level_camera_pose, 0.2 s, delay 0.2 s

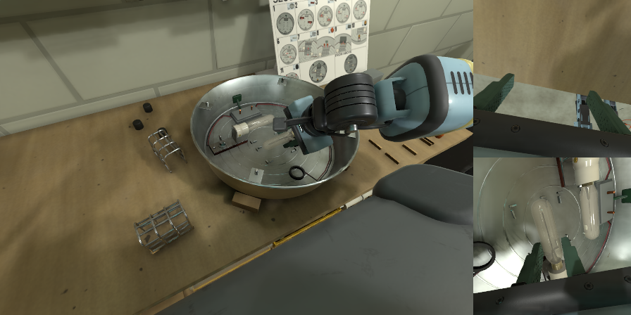R 127 366 356, -24 85 47, -40 -53 75, 29. L -465 264 -58, 1 100 0, 90 -1 43, 110. Base. Head -26 52. Camera 413, 0 78 62, 100 0 0
R532591339476585547460447575029 L384566235501600500590499543110 B500500500 E500500

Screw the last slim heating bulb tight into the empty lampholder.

R529591339499600503453497588029 L383566236
